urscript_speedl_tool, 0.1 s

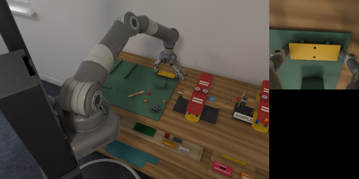R 204 843 1090, 1 100 0, 90 -1 -44, 118, tips 0 -70 176, 30 121 160, 0 70 177, -30 125 157. Base. Camera 1636, -1 67 74, 100 2 0

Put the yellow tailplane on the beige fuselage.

speedl(in_tool([0.000, 0.000, 0.000, 0.00, 0.00, 0.00]), a=5)
rq_move(86)
set_thumb([0.000, 0.045, 0.012])
set_index([0.000, -0.042, 0.031])
set_middle([0.000, -0.066, 0.002])
set_ring([0.000, -0.030, 0.030])
set_base([0.000, 0.000, 0.00])
